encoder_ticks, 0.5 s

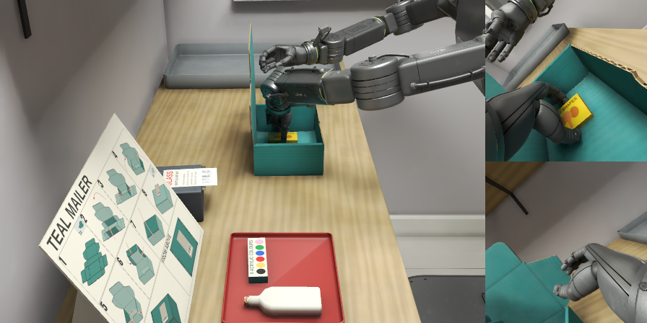R joints 37 61 -55 111 148 18 -3, 584 -180 173, 47 87 -14, 88 -46 10, 27, tips 13 20 104, 18 59 105, 4 59 105, -10 60 103, -24 61 92. L joints 79 12 -100 64 114 -47 -51, 552 -58 16, 0 0 -100, -1 100 0, 50, tips 13 -10 104, 19 -73 105, 5 -71 105, -9 -36 47, -18 -35 43. Torso joints 678. Camera 570 1424 719, 5 -88 -46, -100 -5 -3
2472,2747,1417,3309,3734,2256,2016,27,13,20,104,18,59,105,4,59,105,-10,60,103,-24,61,92,2948,2185,909,2773,3350,1516,1465,50,13,-10,104,19,-73,105,5,-71,105,-9,-36,47,-18,-35,43,678

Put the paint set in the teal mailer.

2470,2747,1418,3309,3733,2256,2017,27,13,19,105,18,60,105,4,59,105,-10,59,103,-24,62,92,2966,2193,910,2795,3349,1511,1485,55,13,-7,104,19,-74,105,5,-74,105,-9,-35,48,-18,-35,44,678
